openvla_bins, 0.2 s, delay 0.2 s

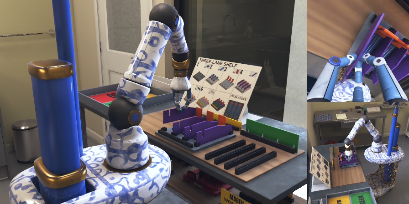R 120 30 1442, 2 96 29, 60 22 -77, 0, tips 0 -10 146, 6 4 144, -4 4 146. Base. Camera 553, -2 -96 -29

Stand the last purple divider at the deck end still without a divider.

128 129 128 128 128 128 47 129 128 128 128 128 128 127 127 128 128 128 128
